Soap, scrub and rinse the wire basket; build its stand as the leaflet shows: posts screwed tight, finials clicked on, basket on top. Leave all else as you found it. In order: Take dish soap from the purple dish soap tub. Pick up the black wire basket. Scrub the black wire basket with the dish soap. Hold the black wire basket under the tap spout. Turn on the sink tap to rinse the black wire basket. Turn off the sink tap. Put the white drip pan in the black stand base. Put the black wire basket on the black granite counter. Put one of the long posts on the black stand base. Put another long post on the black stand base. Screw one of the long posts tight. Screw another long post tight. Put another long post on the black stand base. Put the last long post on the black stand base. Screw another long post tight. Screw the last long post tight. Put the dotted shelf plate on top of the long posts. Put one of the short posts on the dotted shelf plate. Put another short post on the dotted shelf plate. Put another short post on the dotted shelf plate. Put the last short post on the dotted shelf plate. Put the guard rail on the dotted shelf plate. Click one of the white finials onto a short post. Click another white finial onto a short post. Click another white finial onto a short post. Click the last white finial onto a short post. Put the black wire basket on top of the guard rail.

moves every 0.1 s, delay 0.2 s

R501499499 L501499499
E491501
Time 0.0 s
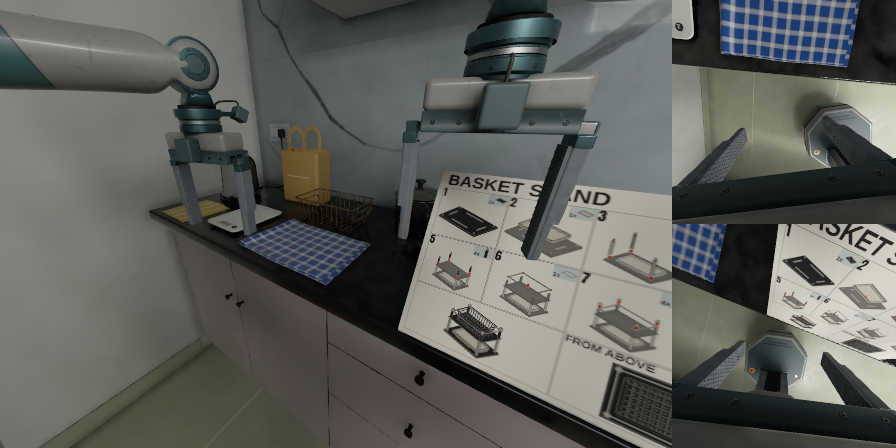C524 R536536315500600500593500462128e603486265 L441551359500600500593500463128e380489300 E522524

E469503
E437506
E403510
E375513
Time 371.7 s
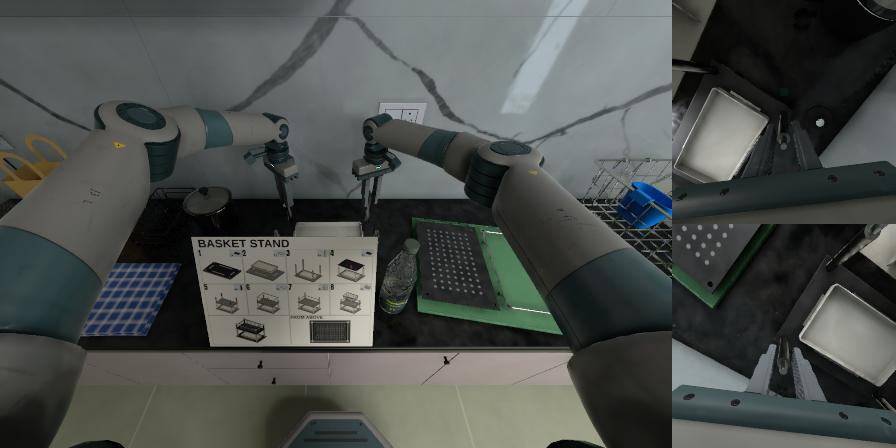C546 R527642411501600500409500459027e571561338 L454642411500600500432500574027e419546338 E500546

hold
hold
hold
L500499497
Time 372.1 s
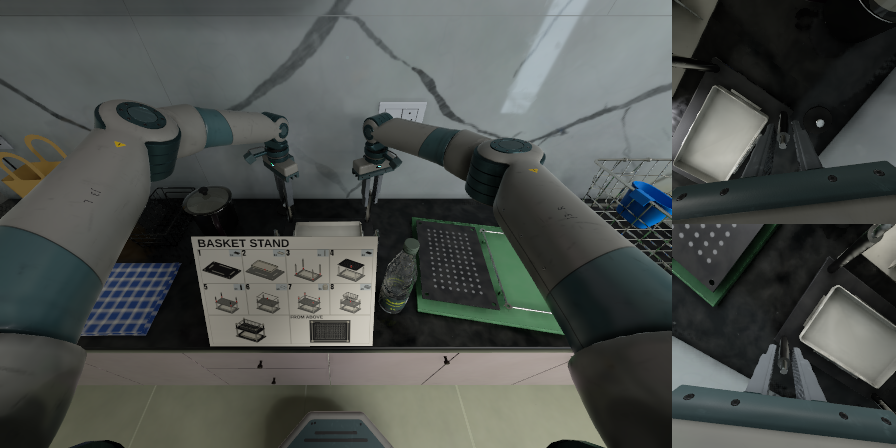C546 R527642411500600500409500459027e570561338 L454642411500600500432500573027e419547338 E500546

hold
hold
L499499498
hold
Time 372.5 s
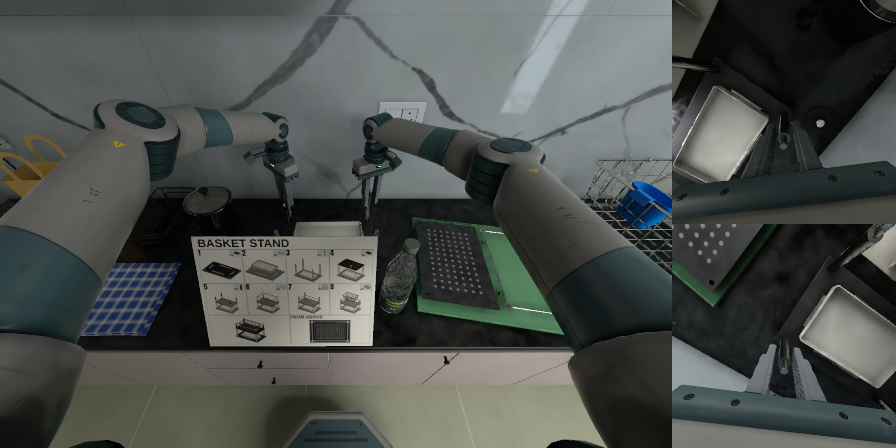C546 R527642411500600500409500459027e570561338 L454642411500600500432500573027e419546338 E500546

hold
hold
R500499498500523500472 L500499499501523500472
R500499498500546500500 L501499499501546500500e504509502
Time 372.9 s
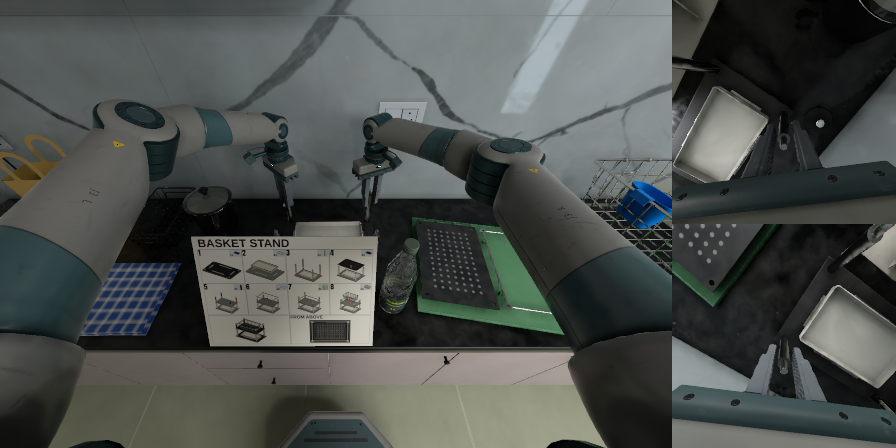C546 R527642411500600500409500459027e570561338 L454642411500600500432500573027e419546338 E500546

R500499498501565500500 L501499499501565500500
R500499498501571500500 L500499499500570500500
R501499499500573500500e493501500 L500499499500572500500e502511502
R501499499500574500500 L500499499500572500500
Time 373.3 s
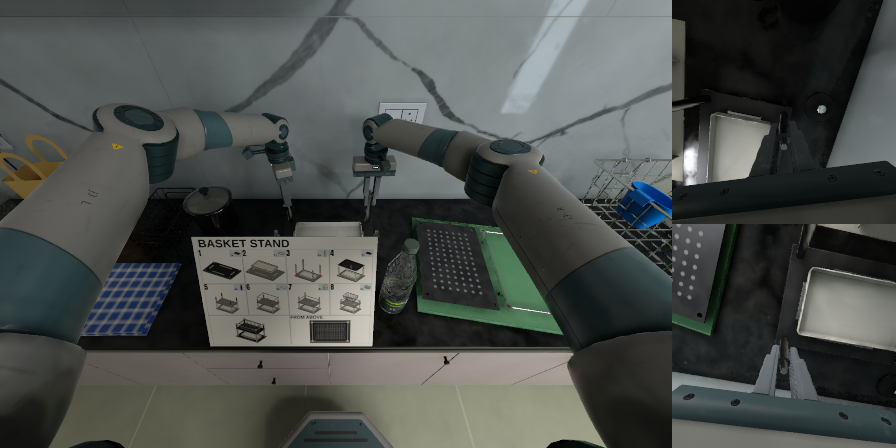C546 R527643411500600500401500517016e570562338 L454643411500600500485500599017e418548338 E500546

R501499499500574500500 L500499499501573500500
R501499498501573500500e494501502 L500499498501573500500e502510502
R501499498501573500500 L500499498501573500500
R501499498500573500500 L500499499500573500500
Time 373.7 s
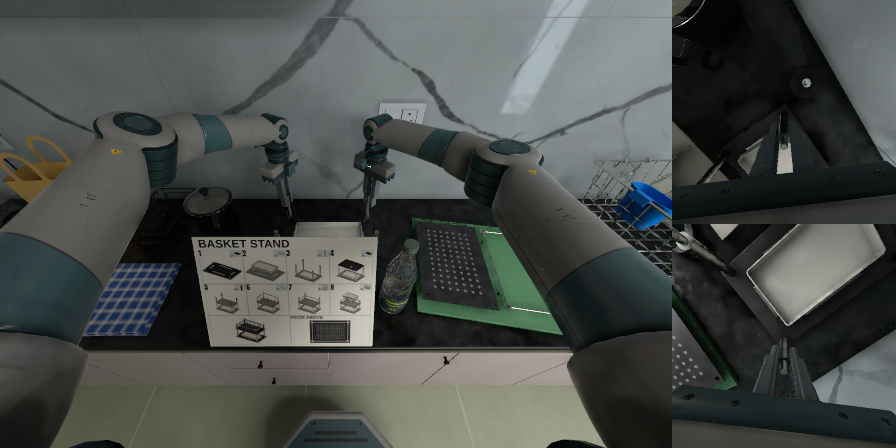C546 R527643411500600500447500585016e570562338 L454643411500600500562500578017e417551337 E500546

R501499498500574500500e493501501 L500499498501573500500e504509502
R501499498500574500500 L500499498501573500500
R501499498500574500500 L500499498501572500500
R501499498500573500500e494505500 L500499498501572500500e504508501
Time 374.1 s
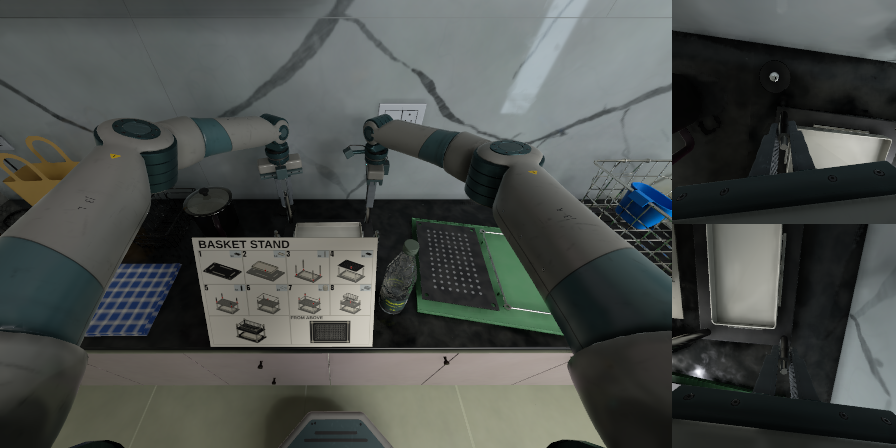C546 R527643411500600500527500596016e570561338 L454643411500600500600500507017e416552337 E500546

R501499498500573500500e494501500 L500499499501572500500
R501499498500573500500 L500499499501573500500
R501499498500574500500 L500499499501573500500e504509501
R501499498500574500500 L500499499501573500500
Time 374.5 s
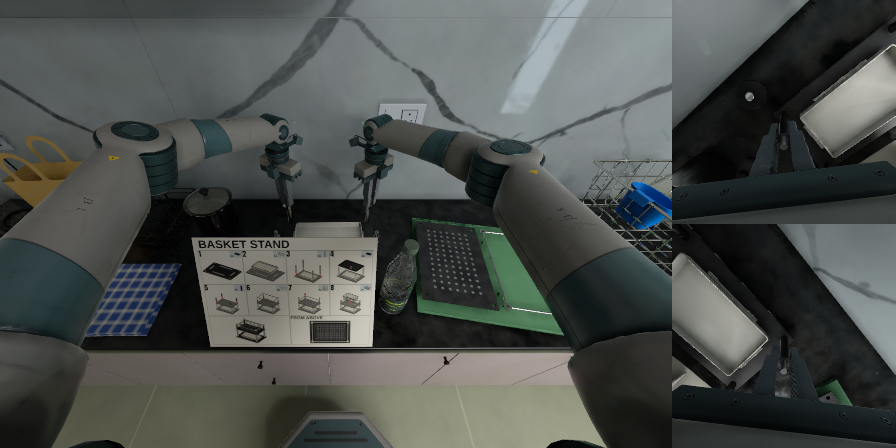C546 R527643411500600500589500545016e571561338 L454643411500600500573500432017e416554337 E500546

R501499498500573500500e492500501 L500499499501573500500e504506501
R500499498500573500500 L500499499501573500500
R500499498500573500500 L500499499501573500500
R500499498500574500500 L500499499501572500500e503506500
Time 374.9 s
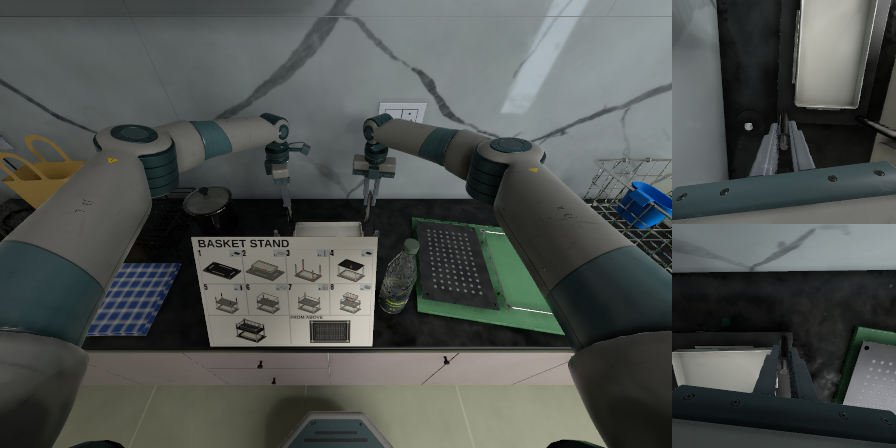C546 R527643411500600500593500464016e570561338 L454643411500600500498500400017e415555337 E500546

R500499498500574500500e493501500 L500499499501572500500
R500499498500574500500 L500499499500573500500
R500499498500573500500 L500499499500573500500
R500499498500573500500e493500500 L500499499500573500500e505506501
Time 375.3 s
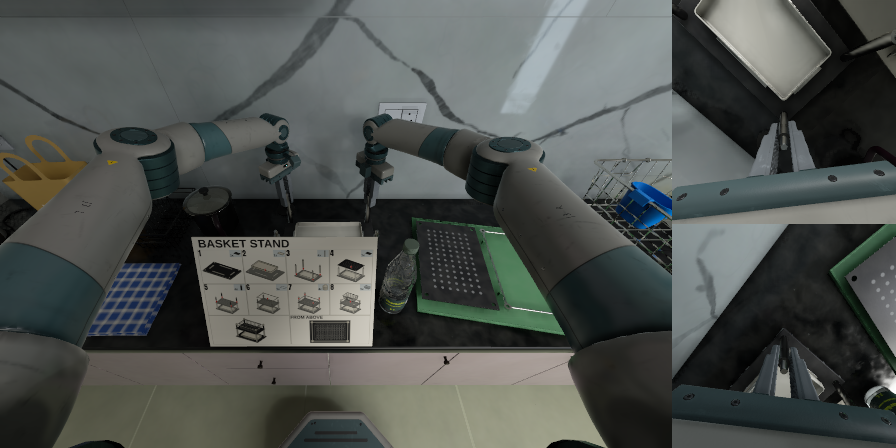C546 R527643411500600500536500407016e570560338 L454643411500600500426500433017e415556337 E500546

R500499498500573500500 L500499499500573500500
R500499498500570500500 L500499499500569500500
R500499498500550500500 L500499499500550500500
R500499498500528500500
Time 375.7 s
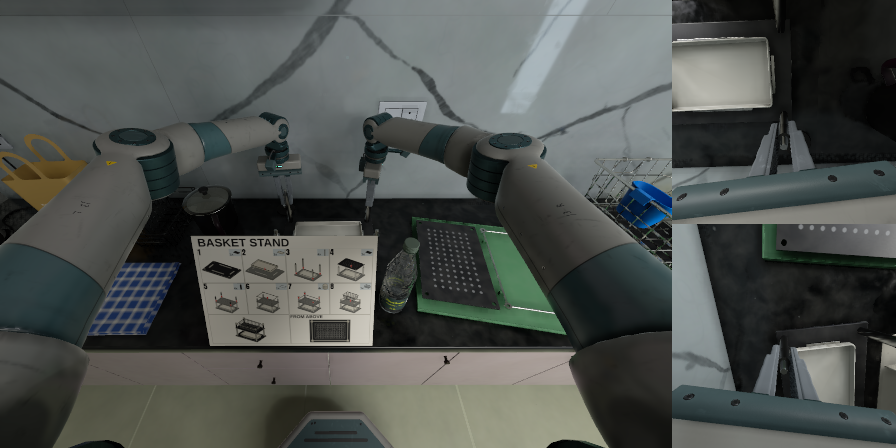C546 R527642411500600500456500410016e570559338 L454642411500600500400500509017e414556337 E500546

hold
hold
hold
hold
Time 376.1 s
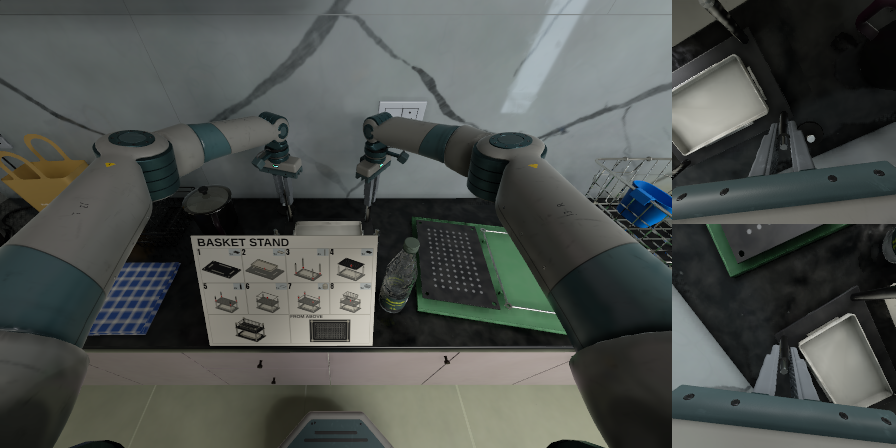C546 R527642411500600500435500424016e570559338 L454642411500600500405500533017e414557337 E500546

R500499498500478500511 L500499499500477500511
R500499498500456500500 L500499499500454500500
R500499498500438500500 L500499498500435500500e507500501
R501498498500433500500 L501499497500429500500
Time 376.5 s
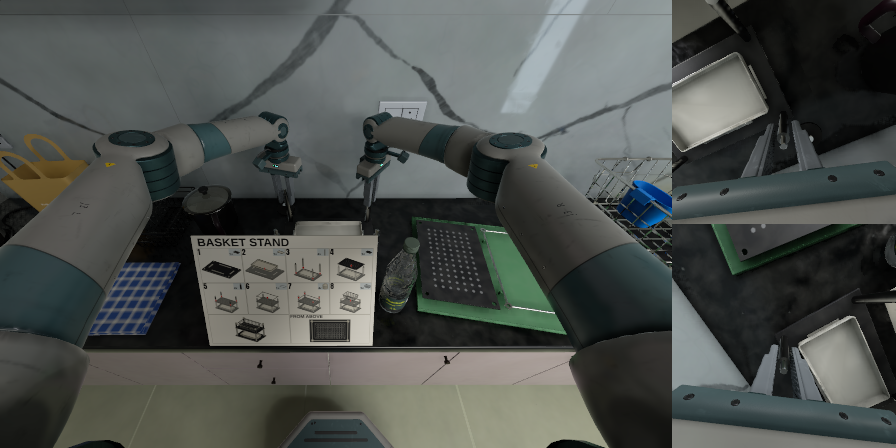C546 R527642411500600500451500413027e570559338 L454642412500600500401500514028e414557337 E500546

R501498498500431500500 L501498498500428500500
R501499498500431500500e495503500 L501499498500427500500e508501500
R501500498500431500500 L500499498500427500500
R500499499500431500500 L500499499500427500500
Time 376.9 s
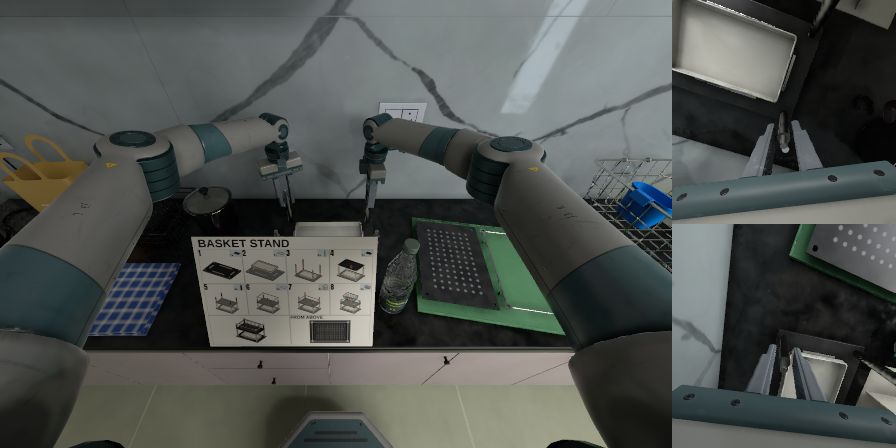C546 R527643411500600500525500403027e570560338 L454642411500600500422500437028e414557337 E500546

R500498499500431500500 L500498498500427500500e507498501
R500498498500431500500 L500498498500427500500
R500499497500430500500 L500498498500427500500
R501499497500430500500e493503501 L500499498500428500500e507501503
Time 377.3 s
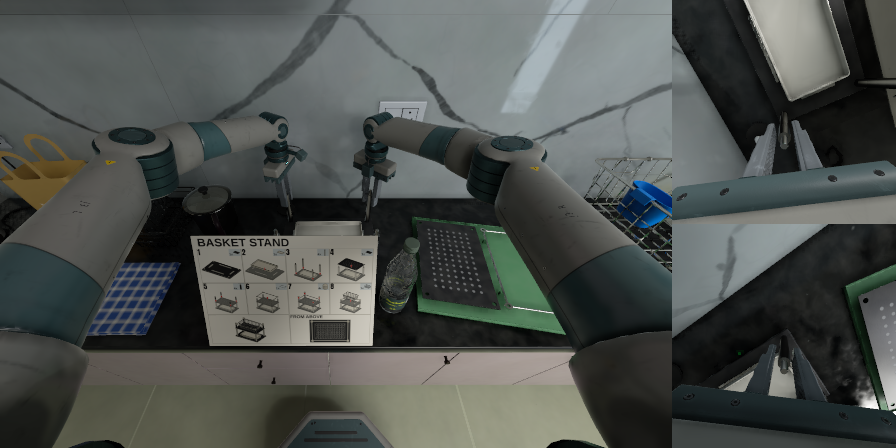C546 R527642411500600500586500450027e571561338 L454642411500600500494500400028e415555337 E500546

R501499498500430500500 L500499498500428500500
R501499499500431500500 L500499499500428500500
R500499499500431500500 L500499498500427500500e508500502
R500499498501431500500e493503502 L500499498500427500500
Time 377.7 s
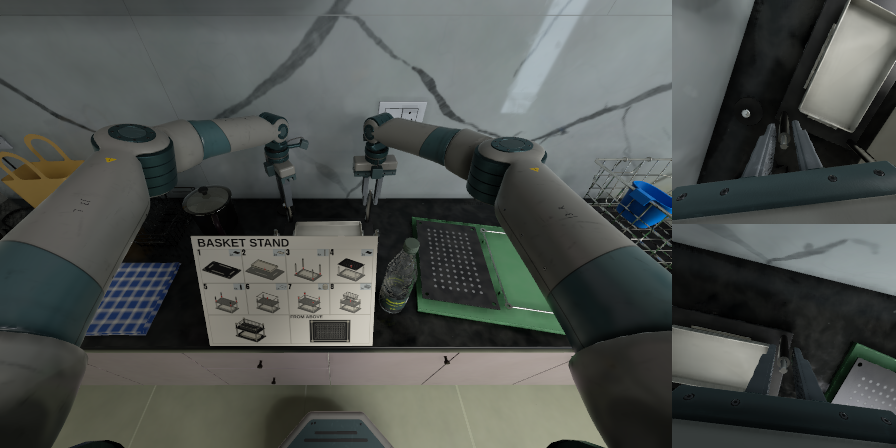C546 R527642411500600500596500526027e571560338 L454642411500600500569500427028e415554337 E500546

R500499498501431500500 L500498498500427500500
R501498498501431500500 L500498498500427499500
R501499498500431500500e493505500 L500498498500427499500e508500502
R500499498500431499500 L500499498500427499500
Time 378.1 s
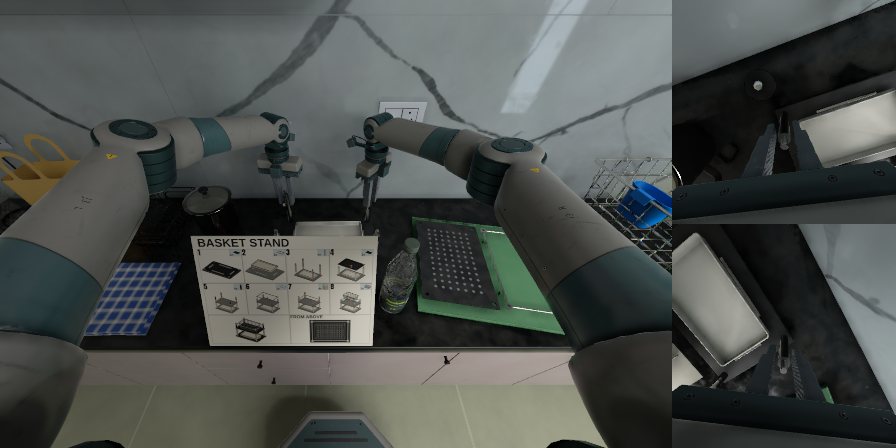C546 R527642411500600500550500587027e571561338 L454642411500600500600500502028e415553337 E500546

R499499499500431500500e492501500 L500499499500427500500
R500498499501430500500 L500499498500427500500
R501498499501430500500 L500499498500427500500e509500502
R501498498500430500500 L500498498500428500500
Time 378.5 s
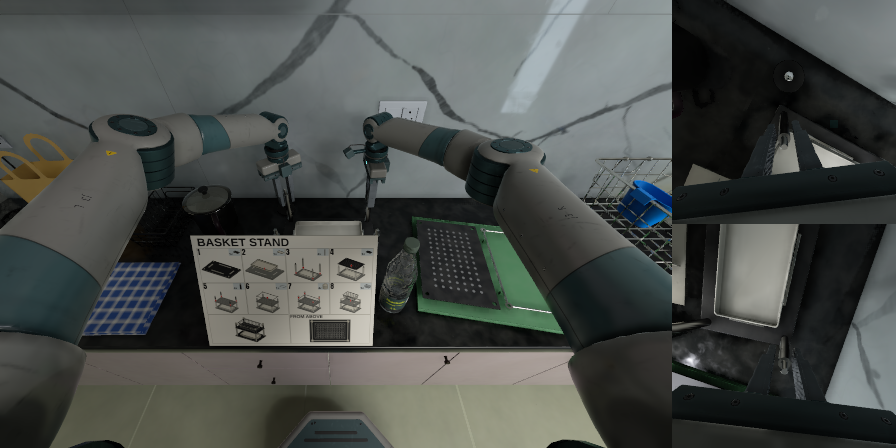C546 R527641411500600500474500596027e571560338 L454641411500600500566500575028e416551337 E500546

R500499498500431500500 L500498498500428500500e509497501
R500500498500435500500 L501499499500428499500
R500499498500453500500 L500499499500427499500e510497502
R500499498500474500500 L501499498500431499500
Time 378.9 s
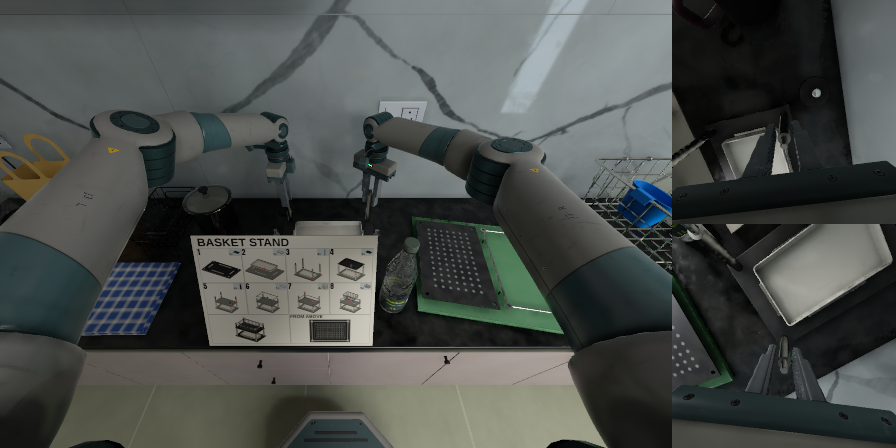C546 R527642411500600500413500550027e570561338 L454642411500600500490500599028e417549337 E500546

L500498498500450500500
hold
L500498498500490500500
hold
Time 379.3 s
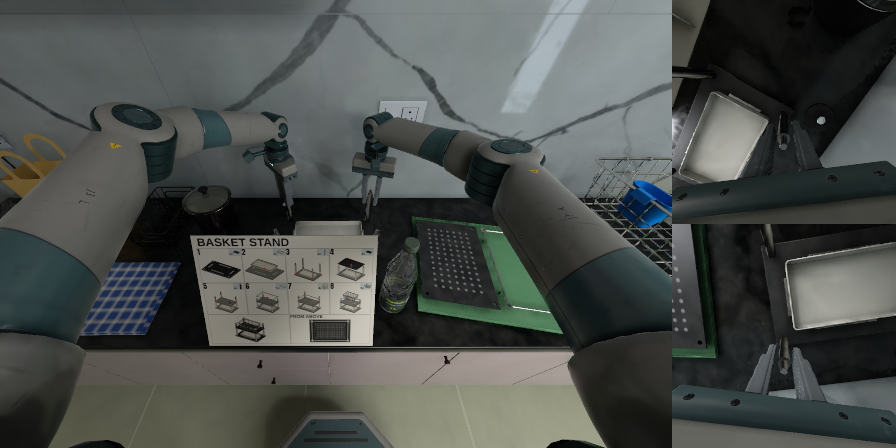C546 R527642411500600500404500528027e570561338 L454641411500600500433500575028e418547337 E500546

hold
hold
R501499498501522500472 L500499498500523500472
R501499498501544500500e494500502 L500499498500546500500
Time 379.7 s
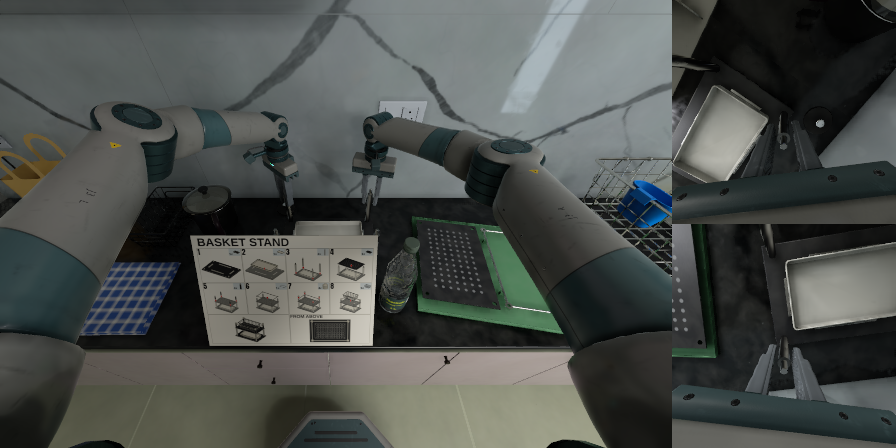C546 R527642411500600500404500529027e570561338 L454641411500600500432500573028e418547338 E500546

R501499498500561500500 L500499498501565500500
R501499498500567500500 L500499499501571500500e503510501
R501499498500569500500 L500499499501572500500
R501499498500569500500 L500499499500573501500
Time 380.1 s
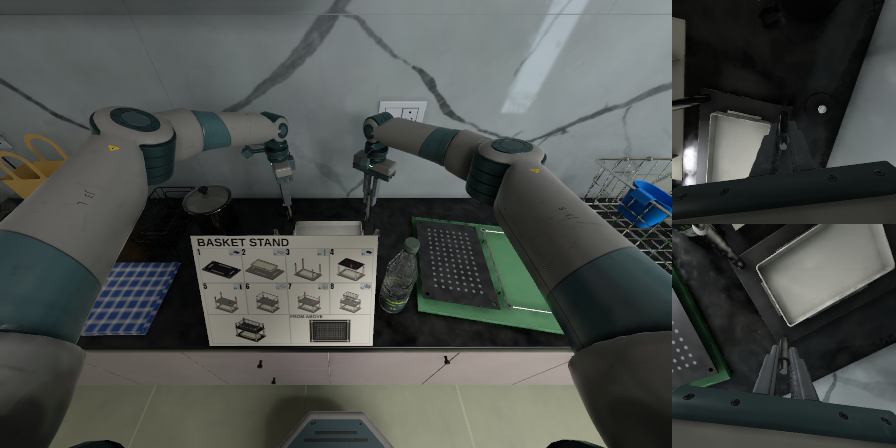C546 R527642411500600500434500575017e571561338 L454642411500600500484500599016e417549337 E500546

R501499498500570500500e493501501 L500499499501573500500e503510502
R501499498500570500500 L500499499501573500500
R501499498500570500500 L500499499501573500500
R501499498500569500500 L500499499501573500500e503508501
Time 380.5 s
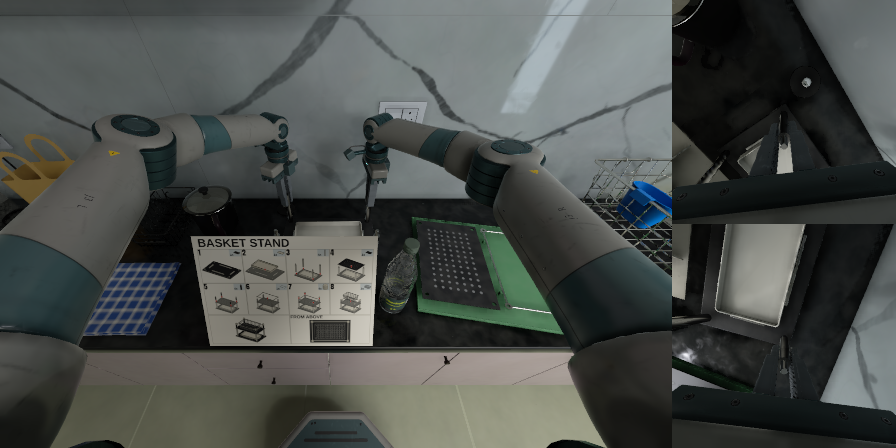C546 R527642411500600500507500600017e571561338 L454642411500600500562500578016e416551337 E500546

R501499498500569500500e494500500 L500499499501573500500
R501499498500569500500 L500499499501573500500
R501499498500569500500 L500499499501573500500
R501499498500570500500 L500499499501573500500e503507500
